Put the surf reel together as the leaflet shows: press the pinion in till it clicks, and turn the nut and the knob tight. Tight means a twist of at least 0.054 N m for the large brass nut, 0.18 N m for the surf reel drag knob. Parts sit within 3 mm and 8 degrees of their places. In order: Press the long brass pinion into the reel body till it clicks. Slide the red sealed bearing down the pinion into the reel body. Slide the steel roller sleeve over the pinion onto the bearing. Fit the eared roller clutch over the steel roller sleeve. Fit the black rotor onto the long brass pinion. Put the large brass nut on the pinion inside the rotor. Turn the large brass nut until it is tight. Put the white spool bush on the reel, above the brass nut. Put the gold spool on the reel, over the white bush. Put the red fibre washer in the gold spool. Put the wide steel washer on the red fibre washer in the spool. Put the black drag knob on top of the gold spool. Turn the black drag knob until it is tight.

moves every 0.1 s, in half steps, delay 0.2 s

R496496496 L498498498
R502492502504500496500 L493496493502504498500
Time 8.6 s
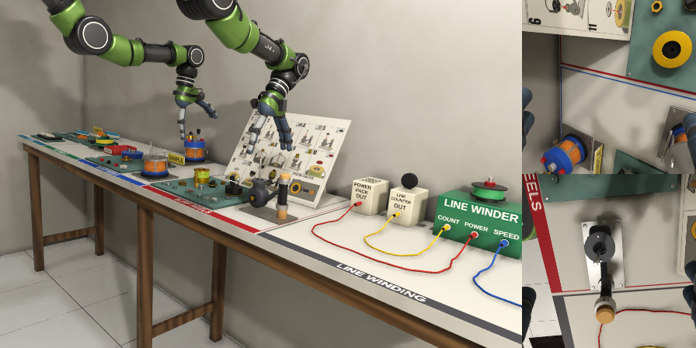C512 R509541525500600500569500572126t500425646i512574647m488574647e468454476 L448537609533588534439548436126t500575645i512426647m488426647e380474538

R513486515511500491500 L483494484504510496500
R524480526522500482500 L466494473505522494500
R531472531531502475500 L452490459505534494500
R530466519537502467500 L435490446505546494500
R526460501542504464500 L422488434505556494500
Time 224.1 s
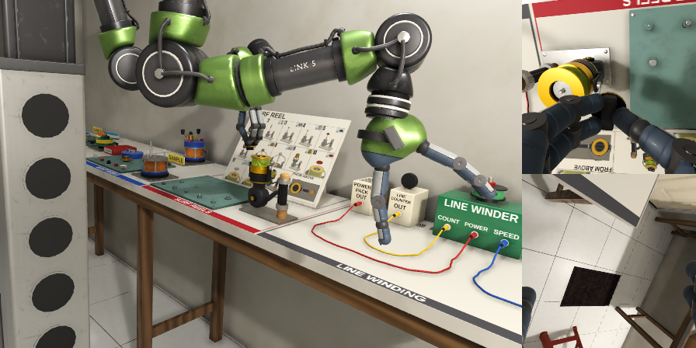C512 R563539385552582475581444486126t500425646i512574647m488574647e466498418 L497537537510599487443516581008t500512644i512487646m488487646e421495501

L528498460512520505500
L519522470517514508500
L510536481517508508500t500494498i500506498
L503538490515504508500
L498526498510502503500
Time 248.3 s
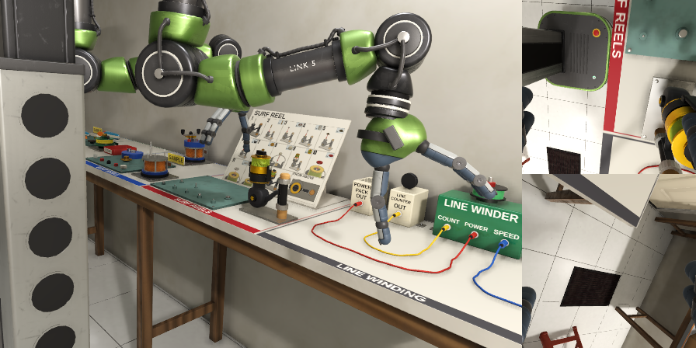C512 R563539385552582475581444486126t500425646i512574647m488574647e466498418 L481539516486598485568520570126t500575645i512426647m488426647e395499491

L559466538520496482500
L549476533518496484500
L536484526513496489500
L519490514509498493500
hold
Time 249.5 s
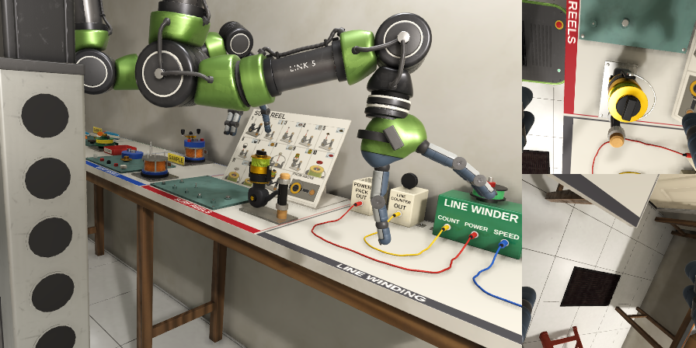C512 R563539385552582475581444486126t500425646i512574647m488574647e466498418 L495529525500600500567500574126t500575645i512426647m488426647e403499493

L445520446483504514500
L441524444482504516500
L447528449485504515500
L461540462487504511500
L474556475491502507500
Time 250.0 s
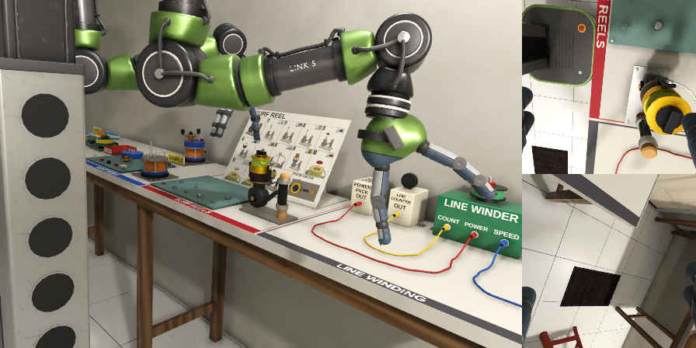C512 R563539385552582475581444486126t500425646i512574647m488574647e466498418 L487532516492599491568513572126t500575645i512426647m488426647e398499492

L487564489
L492566495498500502500
L498554502
L501538508
L501520514
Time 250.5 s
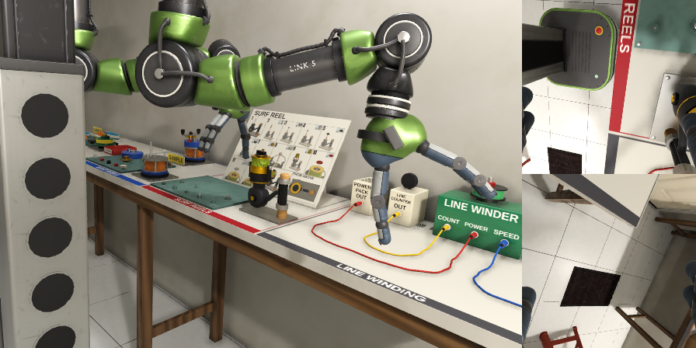C512 R563539385552582475581444486126t500425646i512574647m488574647e466498418 L481544510486598485568521570126t500575645i512426647m488426647e393499491

L500508518
L498500518
L498498516
L499498514
L499498512
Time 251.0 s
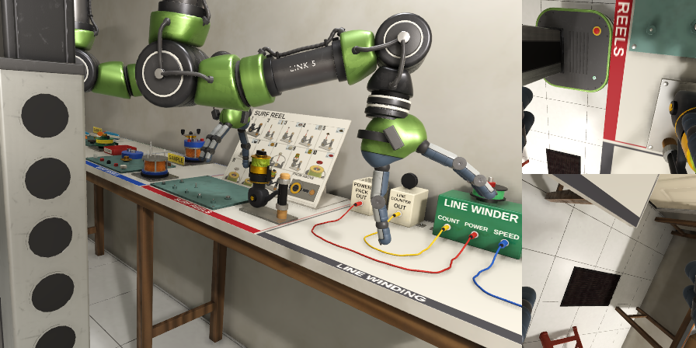C512 R563539385552582475581444486126t500425646i512574647m488574647e466498418 L482549513486598485568521570126t500575645i512426647m488426647e393499491

L499500510
L499498508
L496494502
L492486495
L493468493
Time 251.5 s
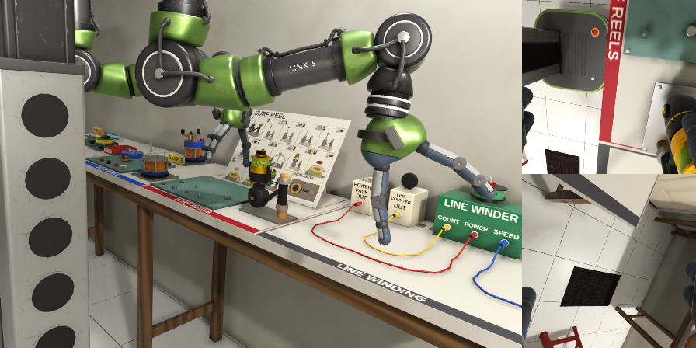C512 R563539385552582475581444486126t500425646i512574647m488574647e466498418 L482549516486598485568521570126t500575645i512426647m488426647e394499491

L494450495
L498436500
L504434502502500498500
L521440514507498495500
L540448524513496489500
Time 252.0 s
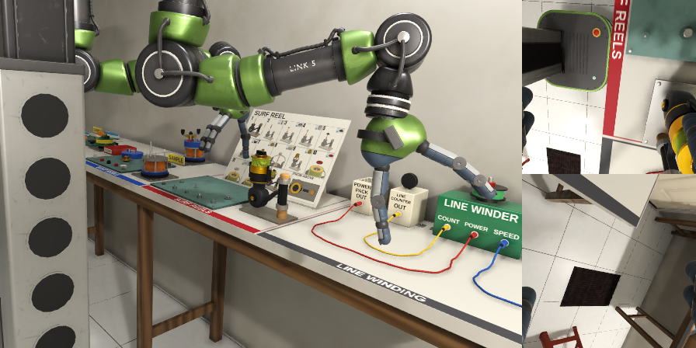C512 R563539385552582475581444486126t500425646i512574647m488574647e466498418 L481541516486598485568521570126t500575645i512426647m488426647e394499491

L555458535518496484500
L559466538520496482500
L549476533518496484500
L536482524513496489500
L519490514509498493500
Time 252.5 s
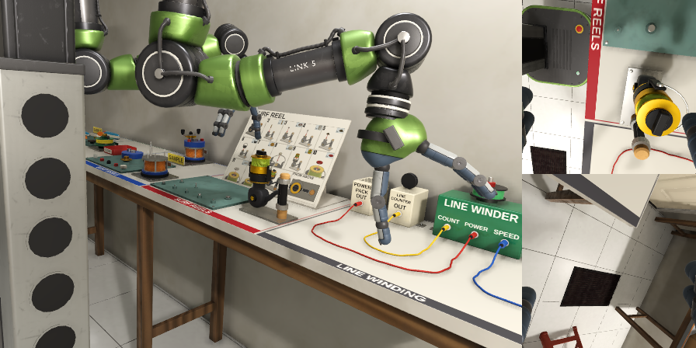C512 R563539385552582475581444486126t500425646i512574647m488574647e466498418 L490531521495600494568508573126t500575645i512426647m488426647e401499492

hold
hold
hold
L487504487496500504500
L474510475491502507500
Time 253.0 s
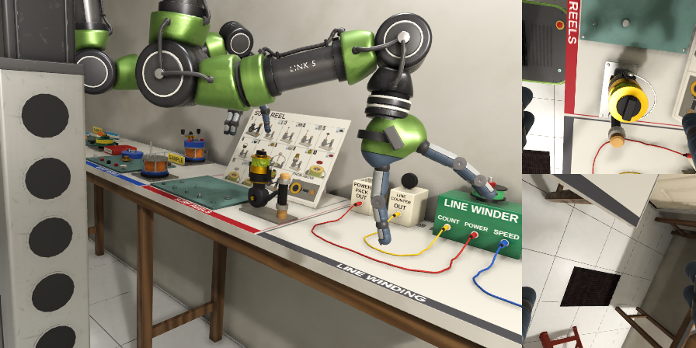C512 R563539385552582475581444486126t500425646i512574647m488574647e466498418 L495529525500600500567500574126t500575645i512426647m488426647e403499493

L456516458487504513500
L445520446483504514500
L441524444482504516500
L447528449483504514500
L461540464487504511500
